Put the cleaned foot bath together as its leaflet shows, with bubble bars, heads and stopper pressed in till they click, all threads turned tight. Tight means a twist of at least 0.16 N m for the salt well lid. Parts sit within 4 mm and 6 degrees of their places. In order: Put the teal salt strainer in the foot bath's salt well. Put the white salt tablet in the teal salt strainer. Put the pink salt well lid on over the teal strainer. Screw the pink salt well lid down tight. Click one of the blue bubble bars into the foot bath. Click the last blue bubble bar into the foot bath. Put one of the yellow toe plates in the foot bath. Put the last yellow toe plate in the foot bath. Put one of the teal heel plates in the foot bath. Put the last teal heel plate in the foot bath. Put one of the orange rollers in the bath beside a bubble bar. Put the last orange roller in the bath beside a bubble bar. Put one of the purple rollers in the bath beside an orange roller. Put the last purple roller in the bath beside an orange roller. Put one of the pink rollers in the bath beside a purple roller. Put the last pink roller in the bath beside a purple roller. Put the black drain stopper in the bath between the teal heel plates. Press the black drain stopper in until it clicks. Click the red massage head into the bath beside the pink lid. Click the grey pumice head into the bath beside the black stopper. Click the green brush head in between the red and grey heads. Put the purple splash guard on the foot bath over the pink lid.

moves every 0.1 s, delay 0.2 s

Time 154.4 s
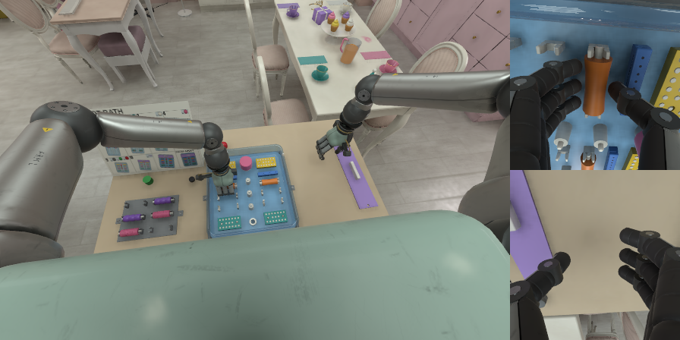C562 R580666361500600500401500488053t500464645i523534647m500534647r477534647e616550311 L471680329500600500487500599030t500524645i523477647m500477647r477477647e410570311

L499486499
L497475498t500503500i500497500m500498500r500497500e494483502
L493466497499499500500t500504500e490477501
L484462494498500500500t500503500r500497500e480475496
L472464490498500499500e472476490
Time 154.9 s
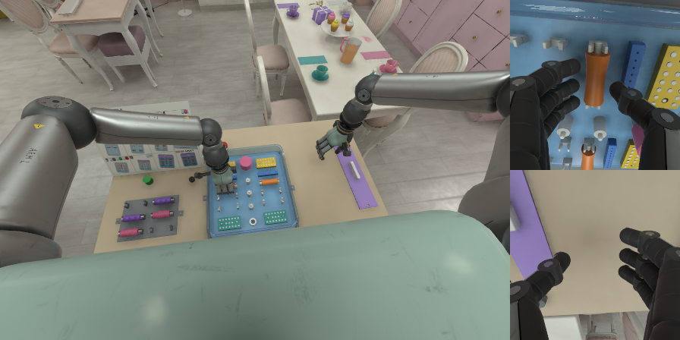C562 R580665361500600500401500488053t500464645i523534647m500534647r477534647e616550311 L470675329500600500487500599033t500526645i523476647m500475647r477476647e409566311

L462473487497500499500
L455483485497500500500
L453493483496500500500
L452498483496500499500
L451502483496501499500
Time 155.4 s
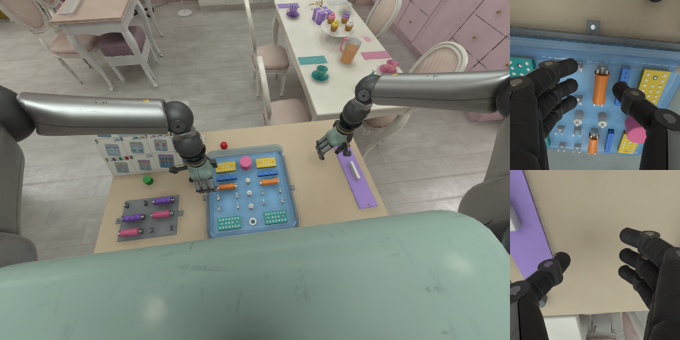C562 R580665361500600500401500488053t500464645i523534647m500534647r477534647e616550312 L452658323501600496487504599037t500528645i523474647m500474647r477473647e388554301

L451506483496501500500
L452508483497500500500
L453509484497500500500e478497473
L453511484496500500500
L453511484496500500500
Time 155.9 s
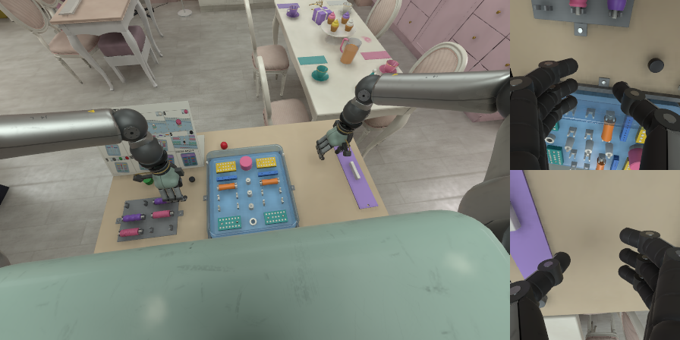C562 R581666361500600500401500488053t500464645i523534647m500534647r477534647e616550312 L427660315502599489488511599037t500528645i523474647m500474647r477473647e373553286

L452511483497500500500
L453512483497500500500
L453513483497500500500
L453513484497501500500e492501481
L456513485498501500500
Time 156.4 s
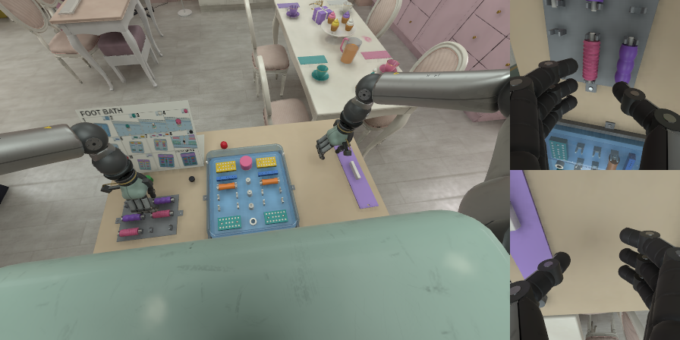C562 R581665361500600500401500488053t500464645i523534647m500534647r477534647e617550312 L401666306503598483488518598037t500528645i523474647m500474647r477473647e363553270

L459514486498500500500
L468514488e497510491
L481513493
L490511495500500501500
hold
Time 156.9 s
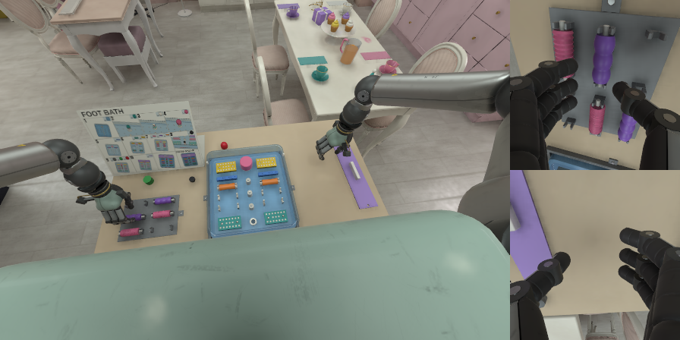C562 R581666361500600500401500488053t500464645i523534647m500534647r477534647e616551312 L379675299503598478489522597037t500528645i523474647m500474647r477473647e360556261

hold
hold
hold
hold
hold
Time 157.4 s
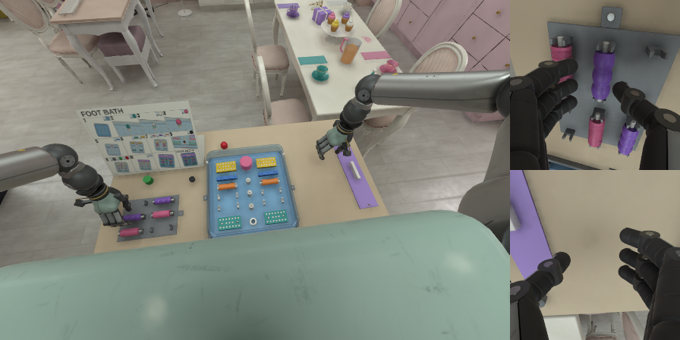C562 R581665361500600500401500488053t500464645i523534647m500534647r477534647e616550312 L376678298503598478489522597037t500528645i523474647m500474647r477473647e360557261

L502499500
hold
hold
hold
L501506500
L501513500500499500500
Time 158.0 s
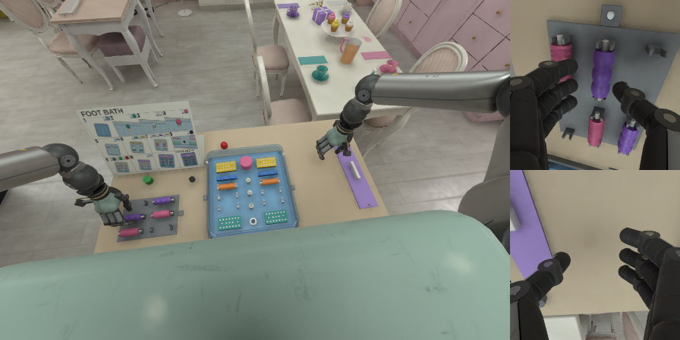C562 R581665361500600500401500488053t500464645i523534647m500534647r477534647e616550312 L376678298503598478489522597037t500528645i523474647m500474647r477473647e360557261

L501516499
L500515500500500500500t500499500i500501500m500501500r500501500
L500512499
L501508499
L500504498r500501500
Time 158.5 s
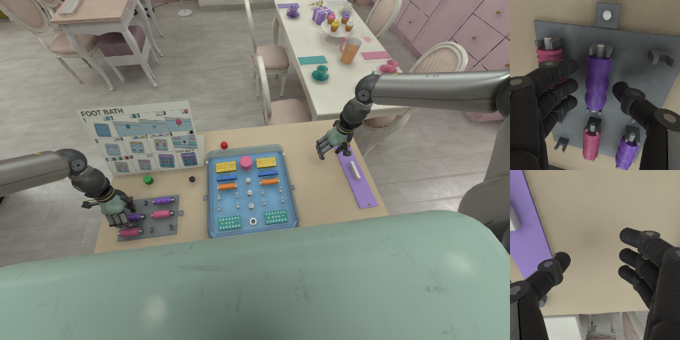C562 R581665361500600500401500488053t500464645i523534647m500534647r477534647e617550312 L377685299503597478488523597037t500528645i523474647m500474647r477473647e361560264

L500501499
hold
Lt500498500i500503500m500503500r500502500
Lt500495500i500506500m500507500r500505500
Lt500491500i500506500r500509500
Lt500490500i500506499m500507499r500505500
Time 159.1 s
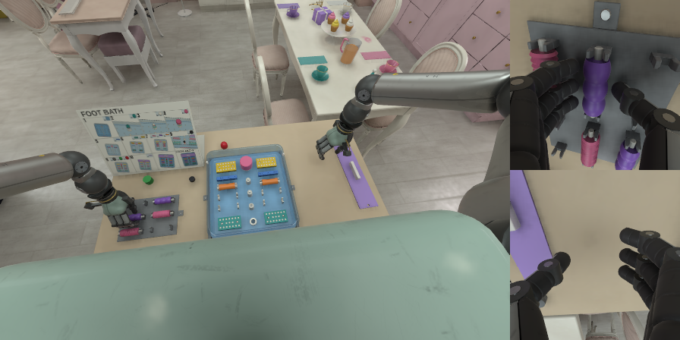C562 R581665361500600500401500488053t500464645i523534647m500534647r477534647e617550312 L377687298503597478488522597033t500527645i523476647m500476647r477475647e362562265

Lt500495500i500506500m500506500r500506500
Lt500498499i500502499m500503499r500502499
Lt500494497i500503498m500504498r500504498
Lt500489496i500505498m500506498r500505498
L500498499t500487496m500506498
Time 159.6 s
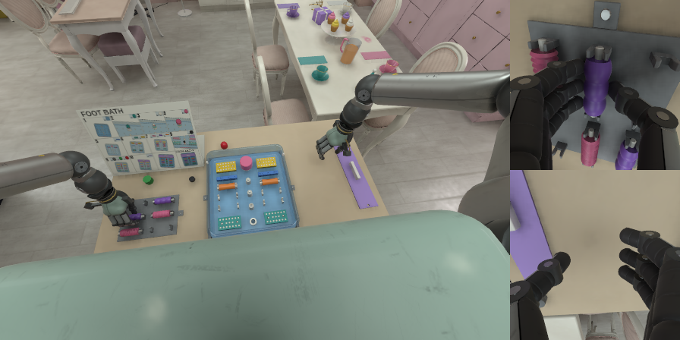C562 R581665361500600500401500488053t500464645i523534647m500534647r477534647e616550312 L377687298503597478488522597023t500522646i523481647m500481647r477481647e362562265

L500493499t500488496i500505499r500505499
L501487499
L501481499
L502478499
L505479501
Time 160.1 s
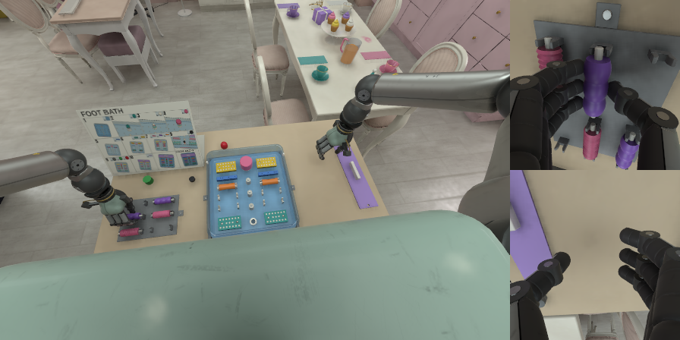C562 R581665361500600500401500488053t500464645i523534647m500534647r477534647e617550312 L377683298503597478488522597022t500521645i523481647m500481647r477481647e361560264

L511483501
L524485504502500500500
L537486507504500500500
L545486508504500501500e504496512
L550486508505500501500e506496517
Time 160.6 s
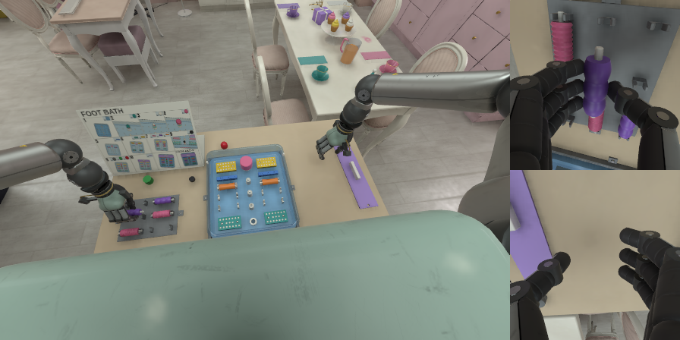C562 R581665361500600500401500488053t500464645i523534647m500534647r477534647e617550312 L384673300503598480488520597022t500521645i523481647m500481647r477481647e360557261

L550486509506500501500
L550487509507500501500
L550488508507500500500
L550487508507500500500
L550487508508500501500
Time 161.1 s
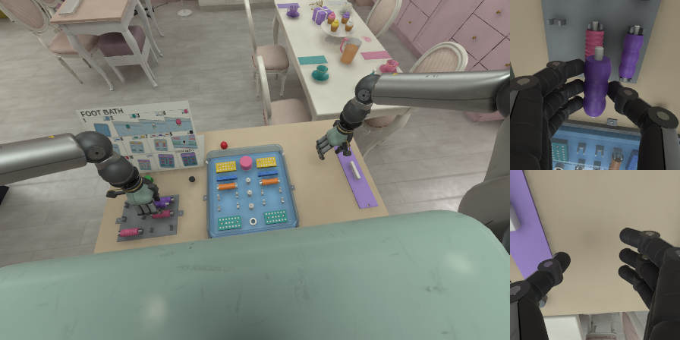C562 R581665361500600500401500488053t500464645i523534647m500534647r477534647e616550312 L411666306501600492488508599022t500521645i523481647m500481647r477481647e363556269

L550489508508500501500e522501535
L550490509507500500500e528501538
L550491509507500500500e534503539
L550494509508500501500e539505540
L550497509507500501500
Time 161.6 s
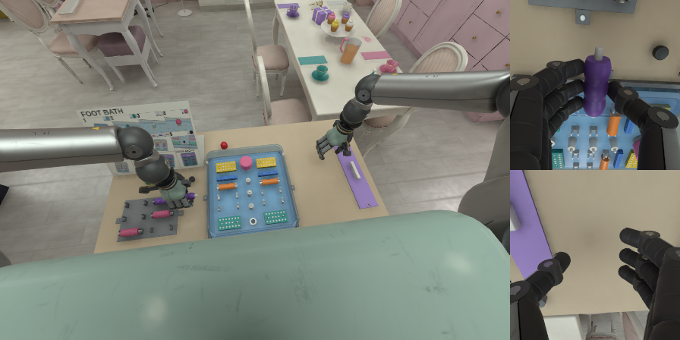C562 R581665361500600500401500488053t500464645i523534647m500534647r477534647e616550312 L442660312499600507488493599022t500521645i523481647m500481647r477481647e378557291

L551502509507500501500
L549508508507500500500e553508533
L539518506506500500500e546512523
L529525505504500500500e535518513
L515526501503500500500
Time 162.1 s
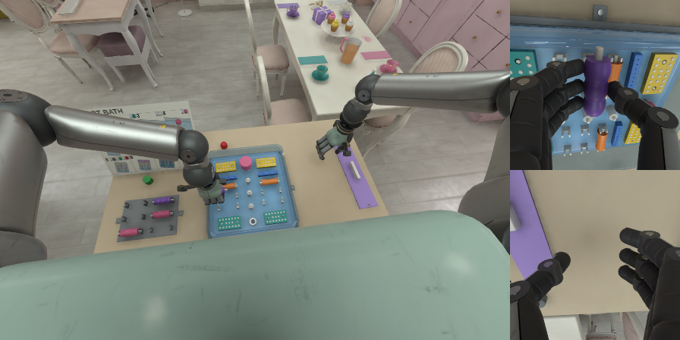C562 R580665361500600500401500488053t500464645i523534647m500534647r477534647e616550312 L466662316498598519488481597022t500521645i523481647m500481647r477481647e399561307

L505522499
L500512498
L499503499
hold
hold
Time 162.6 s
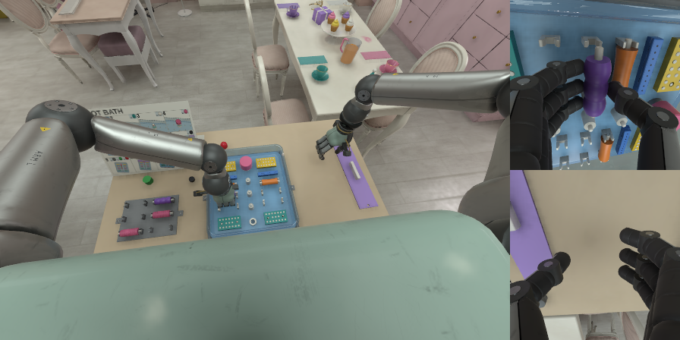C562 R580665361500600500401500488053t500464645i523534647m500534647r477534647e616550312 L473673317497597522488478597022t500521645i523481647m500481647r477481647e409569310

hold
hold
L498499499
hold
hold
hold
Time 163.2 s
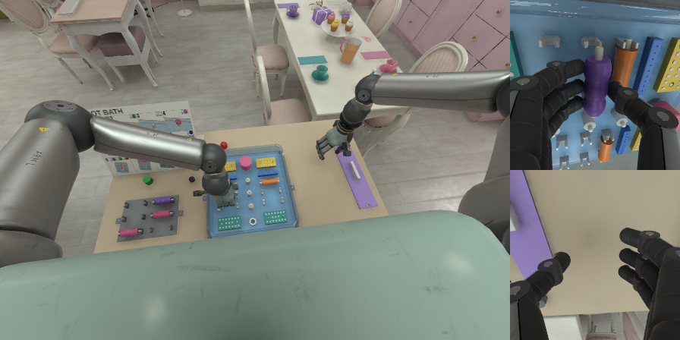C562 R580665361500600500401500488053t500464645i523534647m500534647r477534647e616550312 L472673318498597522488478597022t500521645i523481647m500481647r477481647e409569310

L499506498
L499513498500500499500
L499513498
L498509498501500499500
L499507498
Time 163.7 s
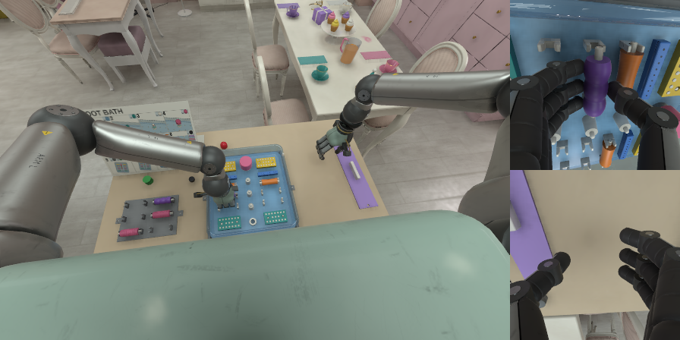C562 R580665361500600500401500488053t500464645i523534647m500534647r477534647e616550312 L472677317498598522488478597022t500521645i523481647m500481647r477481647e408571310

L500505499
L500503499
L499502499
L499501499
hold
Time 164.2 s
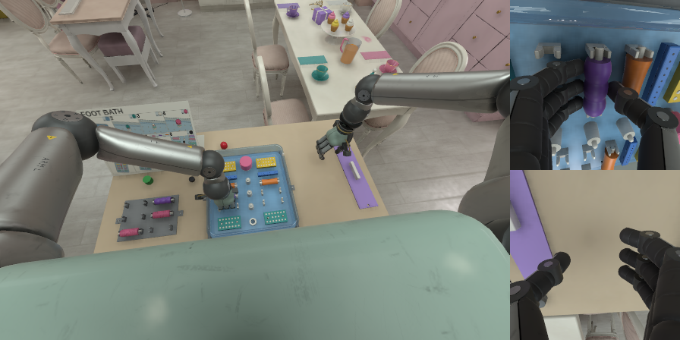C562 R580665361500600500401500488053t500464645i523534647m500534647r477534647e616550312 L472680317499597523488477597022t500521645i523481647m500481647r477481647e408574308

hold
Lt500491497i500504499m500505499r500505499
Lt500497499i500501500m500502500r500502500
Lt500501500i500499500m500499500r500499500
hold
Lt500501500i500499500m500499500r500499500
Li500499500m500499500r500499500
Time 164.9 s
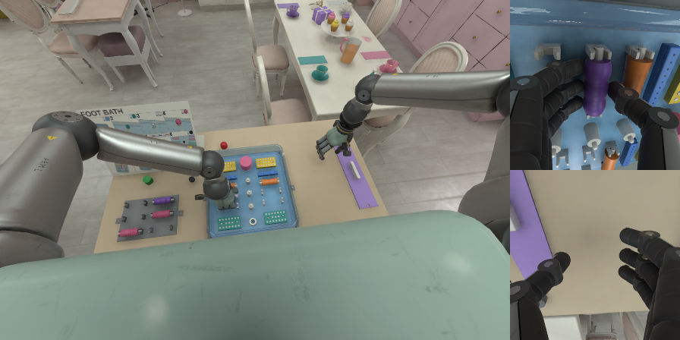C562 R580665361500600500401500488053t500464645i523534647m500534647r477534647e616550312 L472680317499597523488477597024t500522645i523480647m500481647r477481647e408574308

Lt500503500i500497500m500497500r500497500
Lt500504500i500496500m500496500r500496500
Lt500503500i500497500
Lt500501500
hold
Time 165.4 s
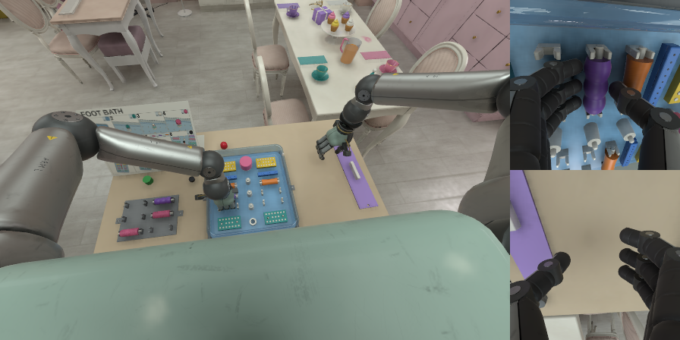C562 R580665361500600500401500488053t500464645i523534647m500534647r477534647e616550312 L472680317499597523488477597031t500526645i523477647m500477647r477477647e408574308

L499496498m500500499
L499492498
L500485498
L499479499i500499500m500499500r500499500
L493470500498500500500t500502499i500497499m500497500r500497499
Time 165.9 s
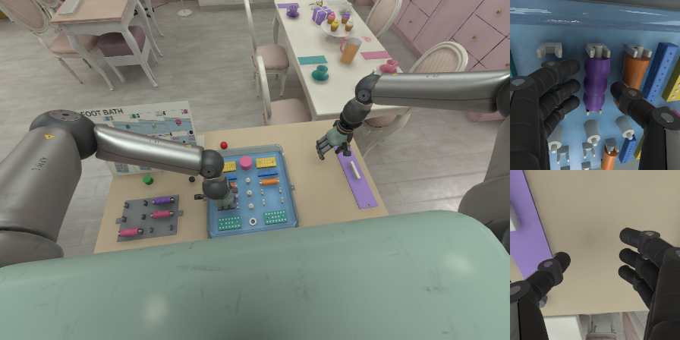C562 R580665361500600500401500488053t500464645i523534647m500534647r477534647e616550312 L472678317499597523488477597032t500526645i523476647m500476647r477476647e408573308

L485464499495500500500
L471468499494500499500t500502500i500498500r500498500
L458476499492500499500e457474480
L450487499491500499500e456481473
L449497499490500499500e460488471
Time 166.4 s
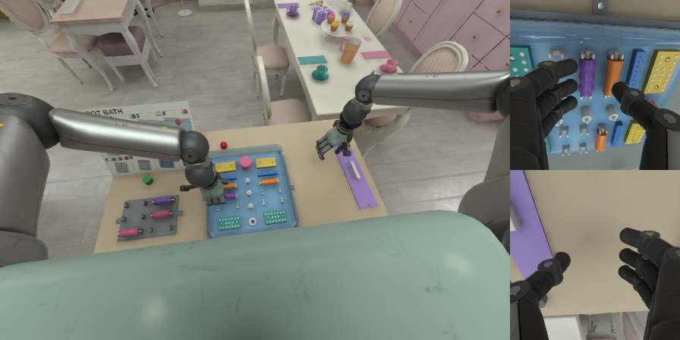C562 R580666361500600500401500488053t500464645i523534647m500534647r477534647e616550311 L463662317500599516488484598037t500528645i523473646m500474647r477473647e398562307

L448503499490500499500
L448506499490500499500
L448508500490500499500
L449510500490500500500
L449513499490500500500
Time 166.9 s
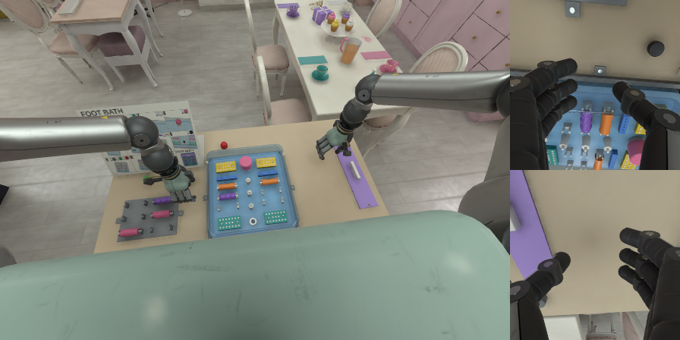C562 R581665361500600500401500488053t500464645i523534647m500534647r477534647e616550312 L432663317502600495488505599037t500528645i523473647m500473647r477473647e375555288

L450515499491500499500e493499491
L456518499493500499500e498503497
L464521499495500500500
L476522498496500501500
L488519499
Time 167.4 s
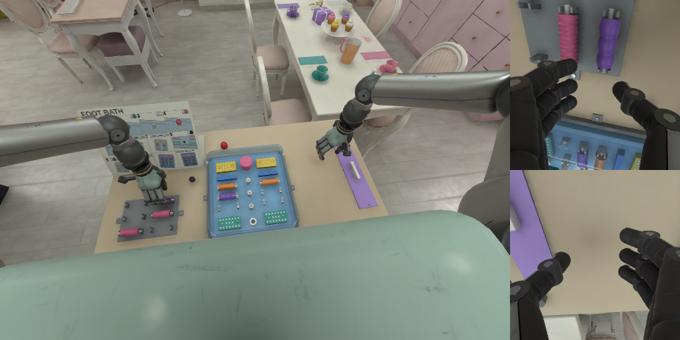C562 R581666361500600500401500488053t500464645i523534647m500534647r477534647e616551312 L409671317503598480488520597037t500528645i523473647m500473647r477473647e371556283

L497510500500500500500
L500503499
hold
hold
hold
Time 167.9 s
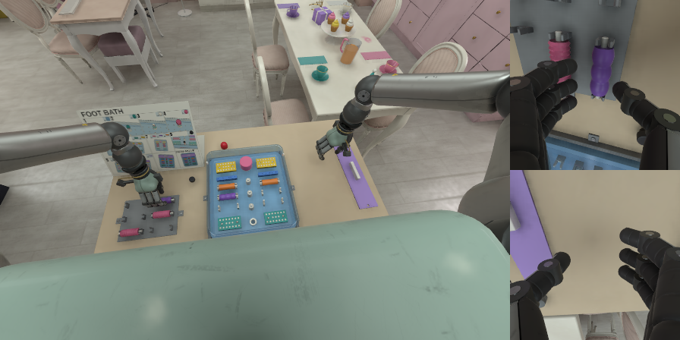C562 R581666361500600500401500488053t500464645i523534647m500534647r477534647e616551312 L404678316503597478488523597037t500528645i523473647m500473647r477473647e372560284

hold
hold
L501499499
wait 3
L499506500
L498512500
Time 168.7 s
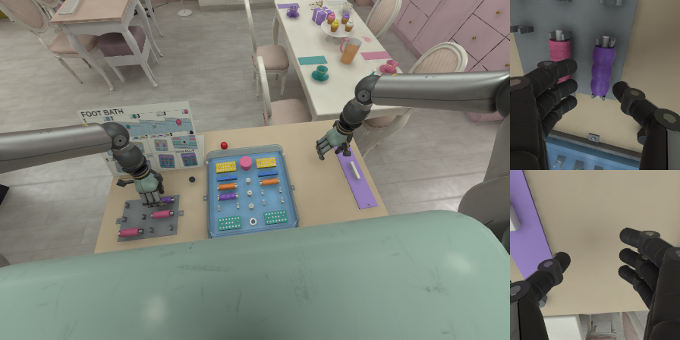C562 R581666361500600500401500488053t500464645i523534647m500534647r477534647e616551312 L404678316503597478488522597037t500528645i523473647m500473647r477473647e372560284

L498515499
L499515499t500499500i500502500m500501500r500502500
L500513498t500496499
L500510499t500499500i500501500
hold
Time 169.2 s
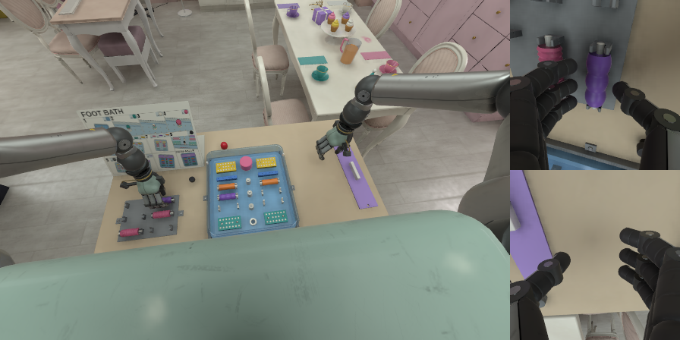C562 R581666361500600500401500488053t500464645i523534647m500534647r477534647e616551312 L404684316503597477488523597037t500528645i523473647m500473647r477473647e374564285

hold
L500499499t500498500i500502500m500502500r500502500
Lt500495500i500505500m500505500r500506500
Lt500491500i500508500m500508500r500509500
Lt500495500i500505500m500510500r500505500
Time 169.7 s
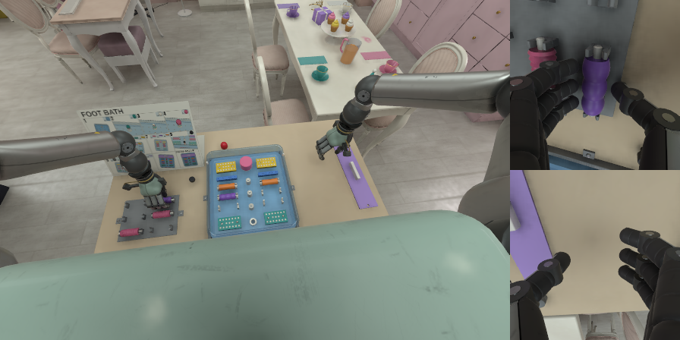C562 R581666361500600500401500488053t500464645i523534647m500534647r477534647e616551312 L404687317503597478488522597033t500526645i523475647m500475646r477476647e375565286

Lt500495500i500505500m500505500
Lt500497499i500501499m500500499r500502499
Lt500493498i500503499m500502499r500505499
Lt500489496i500505498m500504498r500506498
L500499499t500488496m500506498r500507498
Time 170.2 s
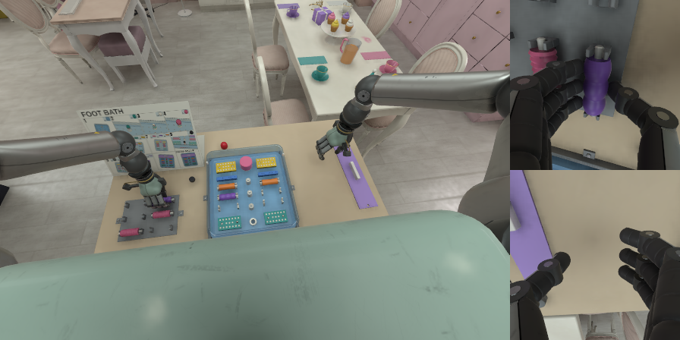C562 R581666361500600500401500488053t500464645i523534647m500534647r477534647e616551312 L404687317503597478488522597024t500521645i523480647m500480647r477480647e375565286

L500493499i500506498r500508498
L500486499
L500481499
L501478499r500507498
L502476499
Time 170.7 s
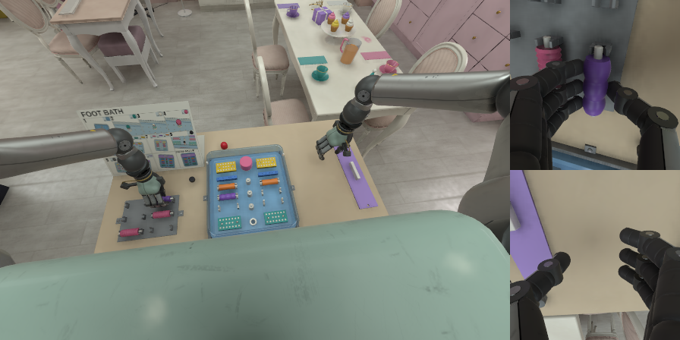C562 R581666361500600500401500488053t500464645i523534647m500534647r477534647e616551312 L404683316503597478488522597022t500521645i523481646m500481646r477481647e374564285

L504475500
L515472500501500500500e499485502
L528469500503500501500
L539474501504500501500
L548480502505500501500
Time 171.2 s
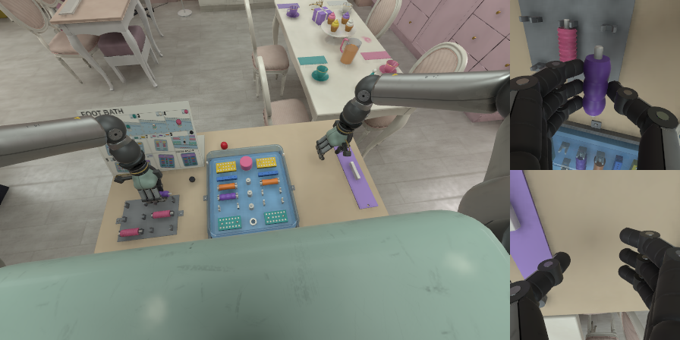C562 R581666361500600500401500488053t500464645i523534647m500534647r477534647e617550312 L409669317503598480488521597022t500521645i523481646m500481646r477481647e371556283

L553487502505500501500
L554491502506500500500
L554495502506500500500e527502528
L554497502506500500500
L554499502506500501500
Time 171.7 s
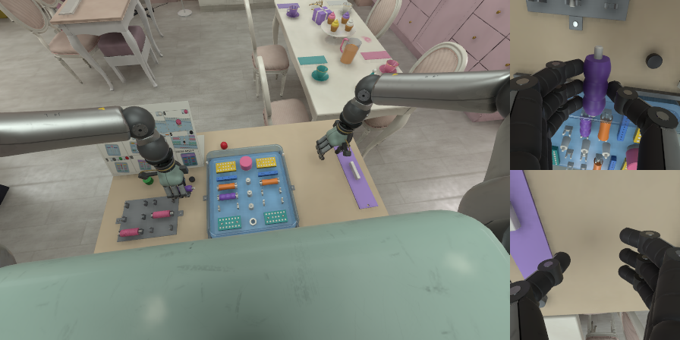C562 R580666361500600500401500488053t500464645i523534647m500534647r477534647e616550312 L436661318501599490488510599022t500521645i523481646m500481646r477481647e377555291

L554500501507500501500
L555500502508500500500
L554502502507500500500
L553503501507500501500e552506524
L552503501507500501500e554502521
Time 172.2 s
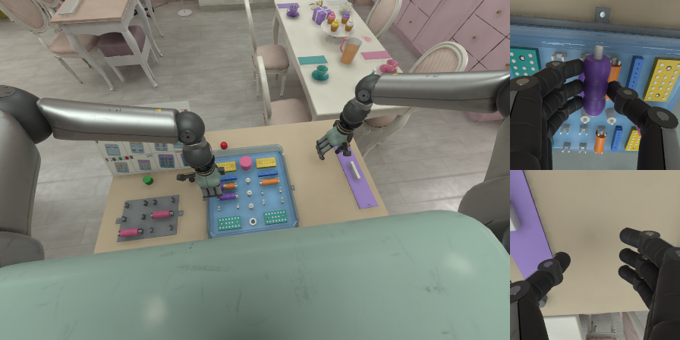C562 R580665361500600500401500488053t500464645i523534647m500534647r477534647e616550311 L466661320500600503487497599022t500521645i523481646m500481646r477481647e397558307

L554503502507500500500e560497518
L554505502506500500500e561499513
L553506502506500501500
L551508502506500501500
L548511502505500500500
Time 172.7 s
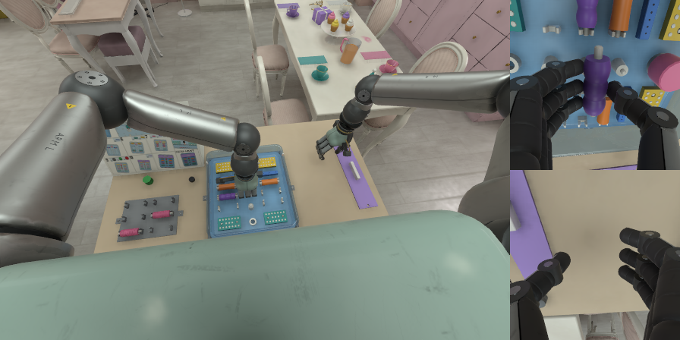C562 R580666361500600500401500488053t500464645i523534647m500534647r477534647e616550312 L499664322498599515487484598022t500521645i523481646m500481646r477481647e435561318

L542514501504501500500
L527516500503501500500
L513516500
L504510499501500499500e506513496
hold
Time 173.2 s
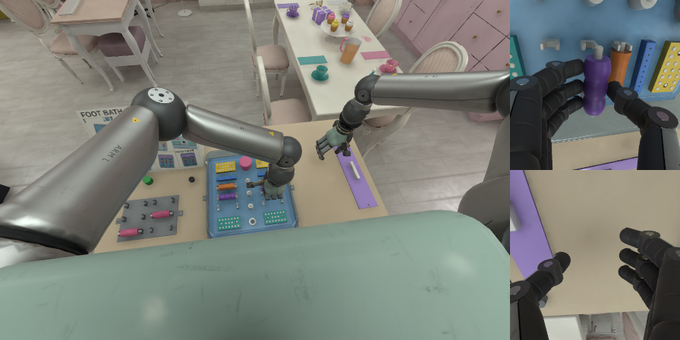C562 R580666361500600500401500488053t500464645i523534647m500534647r477534647e615550312 L517672323497598521488479597022t500521645i523481646m500481646r477481647e454567316

L499500499501500499500
hold
hold
hold
hold
